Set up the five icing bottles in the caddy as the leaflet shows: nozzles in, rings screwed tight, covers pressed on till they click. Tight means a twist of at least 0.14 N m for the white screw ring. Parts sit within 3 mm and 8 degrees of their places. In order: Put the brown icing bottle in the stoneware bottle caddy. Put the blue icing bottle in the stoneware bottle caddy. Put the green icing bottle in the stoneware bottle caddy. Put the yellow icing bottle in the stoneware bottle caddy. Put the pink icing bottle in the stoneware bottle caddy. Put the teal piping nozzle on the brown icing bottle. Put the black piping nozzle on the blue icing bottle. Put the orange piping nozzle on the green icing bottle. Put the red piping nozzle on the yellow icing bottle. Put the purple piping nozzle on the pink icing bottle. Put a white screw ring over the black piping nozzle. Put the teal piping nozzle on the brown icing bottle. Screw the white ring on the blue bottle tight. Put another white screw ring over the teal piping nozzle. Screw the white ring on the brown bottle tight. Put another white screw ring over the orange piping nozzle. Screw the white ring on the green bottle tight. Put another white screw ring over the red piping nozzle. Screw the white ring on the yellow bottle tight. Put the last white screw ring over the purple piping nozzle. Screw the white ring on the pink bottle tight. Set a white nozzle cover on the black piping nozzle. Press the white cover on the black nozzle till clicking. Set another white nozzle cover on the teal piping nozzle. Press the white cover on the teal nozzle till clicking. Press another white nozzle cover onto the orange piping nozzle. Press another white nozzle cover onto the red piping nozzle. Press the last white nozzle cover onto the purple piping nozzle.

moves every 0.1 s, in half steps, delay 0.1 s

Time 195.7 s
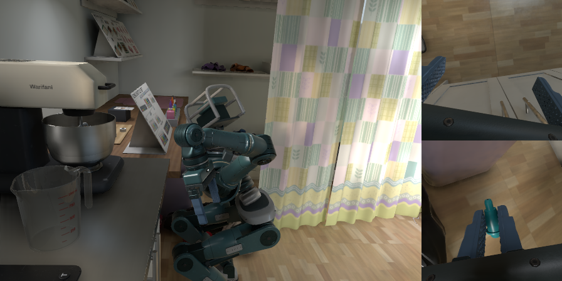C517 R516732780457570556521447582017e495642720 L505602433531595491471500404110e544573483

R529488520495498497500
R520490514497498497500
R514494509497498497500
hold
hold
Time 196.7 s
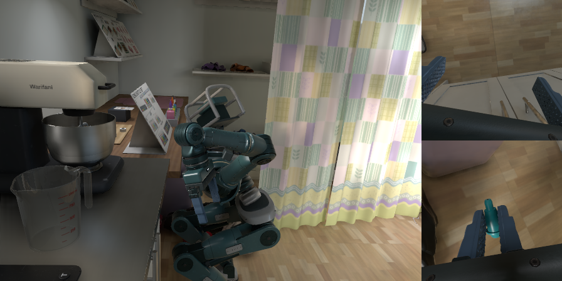C517 R524728787458575551517452586017e499645719 L505602433531595491471500404110e544572484

R500476500e501478499 L500474500e501472499
R501468501e501470499 L500470500e500468500
R500462500e500462500 L500462500e500462500
R500456500e500456500 L500454500e499456501
R500450500e499450501 L500450500e497454500
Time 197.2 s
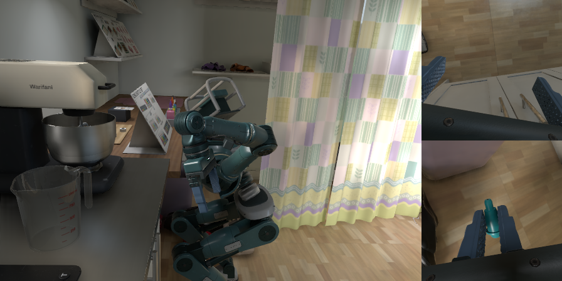C517 R524719787458575551517452586017e499638719 L505593433531595491471500404110e544565483

R500444500e497448503 L500446500e496452501
R500448500e499450501 L500448500e496454501
R500456500499500501500e500456500 L500454500e499456501
R501460499e501460499 L500460500e500460500
R500458500e500460500 L500460500e500458500
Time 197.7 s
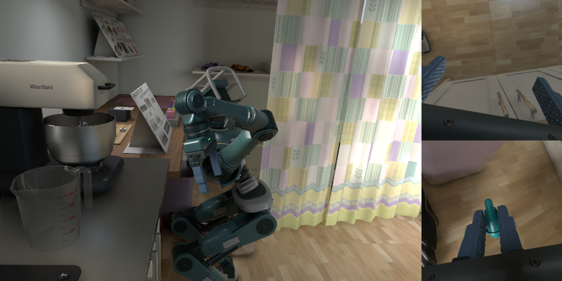C517 R524706787457575550517452586017e498625719 L505580433531595491471500404110e543553484

R500462500e500460500 L500462500e501460499
R500460500e500460500 L500458500e500458500
R501460499e500460500 L500460500e501460499
R500458500e499458501 L500458500e500458500
R499460499e500458500 L500458500e500458500
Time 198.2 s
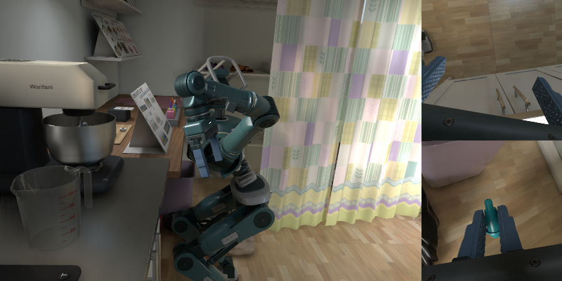C517 R524695787457575550517452586017e498615719 L505569433531595491471500404110e543542484

R500460500e500458500 L500458500e500458500
R500460500e500460500 L500462500e501460499
R500456500e499456501 L500458500e500458500
R500456500e499456501 L500456500e500458500
R500458500e500458500 L500456500e500458500
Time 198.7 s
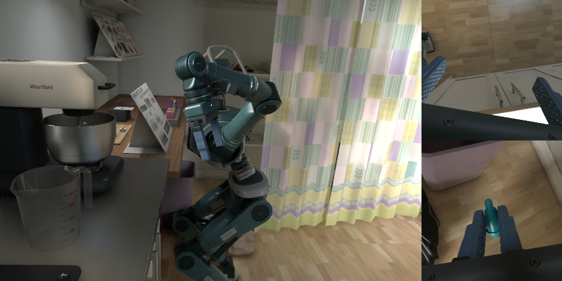C517 R524685787457575550517452586017e498603719 L505559433531595491471500404110e543531484

R500460500e500460500 L500460500e501460499
R500460500e500460500 L500460500e501460499
R500460500e500458500 L500460500e501458499
R500456500e500456500 L500456500e500456500
R500456500e500456500 L500458500e500456500
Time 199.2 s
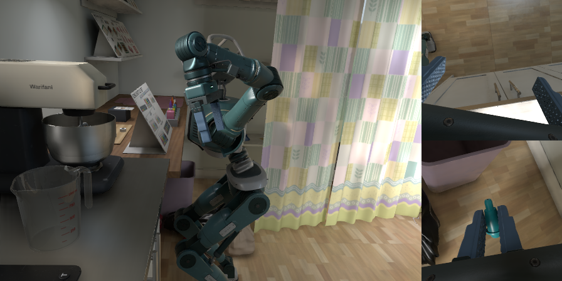C517 R524673787457575550518452586017e498592719 L505547433531595491471500404110e543520484

R500456500e499456501 L500456500e499456501
R500458500e499458501 L500456500e499458501
R500458500e500458500 L500458500e500460500
R500460500e500460500 L500462500e501460499
R500460500e500458500 L500460500e500458500
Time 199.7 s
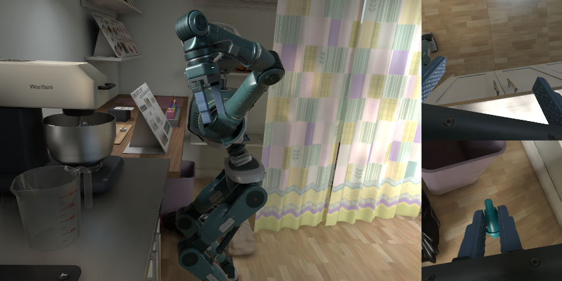C517 R524662787457575550517452586017e498581719 L505536433531595491471500404110e543508484

R500462500e500460500 L500460500e501460499
R500458500e500458500 L500458500e501458499
R500456500e500456500 L500456500e500456500
R500456500e500456500 L500456500e500456500
R500456500e500456500 L500456500e500456500
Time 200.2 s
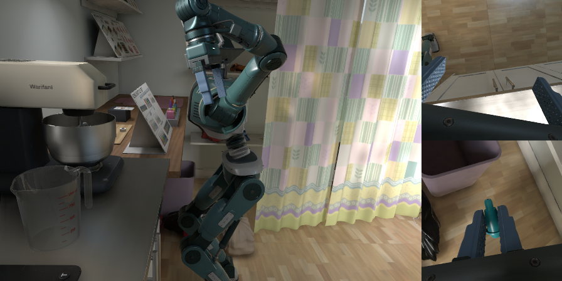C517 R524651787457575550517452586017e498570719 L505525433531595491471500404110e543497484

R500456500e500456500 L500458500e500456500
R500458500e500458500 L500458500e500458500
R500458500e500458500 L500458500e500458500
R500458500e500458500 L500456500e500458500
R500458500e500458500 L500458500e500458500
